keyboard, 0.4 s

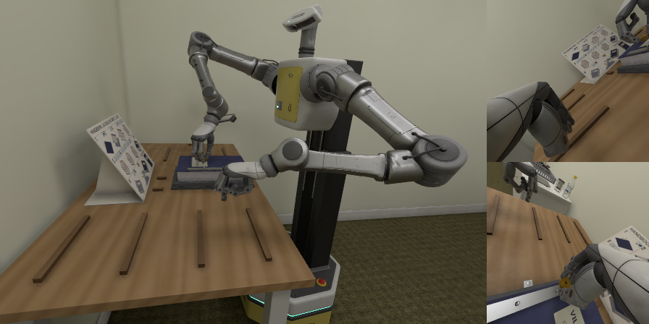R -146 305 955, 1 100 0, -54 1 -84, 15, tips 16 35 134, 26 67 135, 7 65 135, -11 46 60. L -35 317 628, -38 93 2, 92 38 -6, 0, tips 22 -47 87, 19 -52 134, 6 -47 80, -11 -43 72. Base. Camera 1180, 2 31 95, 100 -6 0

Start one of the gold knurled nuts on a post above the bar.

R> f19 w3 x15
